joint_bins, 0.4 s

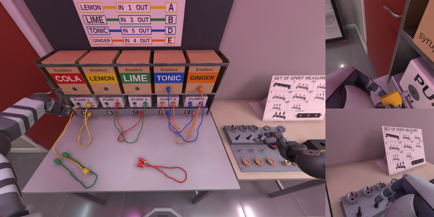R joints 140 112 65 136 76 29 -4, 410 -416 192, 52 37 -77, 57 -82 0, 16, tips 13 19 105, 13 60 105, 6 36 62, -9 34 56. L joints 105 53 54 54 43 2 28, 646 549 127, 67 -27 -69, 1 -93 38, 6, tips 13 -25 104, 13 -51 105, 6 -38 53, -8 -37 46. Torso joints 812. Base. Head 0 45. Camera 135 1 647, 71 0 -71, 0 -100 0

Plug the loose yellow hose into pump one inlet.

128 128 128 128 128 128 128 53 128 128 128 128 128 128 128 128 128 128 128 128 125 116 126 109 134 116 126 0 128 128 128 128 128 128 128 128 128 128 128 128 128 128 128 128 128 128
